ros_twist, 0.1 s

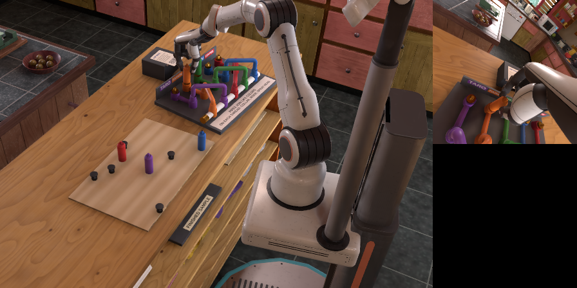R 548 -545 118, 1 -1 -100, 87 -50 1, 7, tips 13 47 176, 29 87 178, 9 63 99, -14 58 88, -31 58 79. Base. Camera 84 1125 1234, 15 -74 -65, -97 -23 5

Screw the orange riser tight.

twist: {linear: {x: 0.000, y: 0.000, z: 0.000}, angular: {x: 0.00, y: 0.00, z: 0.00}}
gripper: {position: 0.000}
thumb: {thumb_x: 0.019, thumb_y: -0.002, thumb_z: -0.001}
index: {index_x: -0.013, index_y: 0.001, index_z: 0.007}
middle: {middle_x: 0.000, middle_y: 0.000, middle_z: 0.000}
ring: {ring_x: 0.000, ring_y: 0.000, ring_z: 0.000}
little: {little_x: 0.000, little_y: 0.000, little_z: 0.000}
cmd_vel: {linear: {x: 0.000, y: 0.000}, angular: {z: 0.00}}
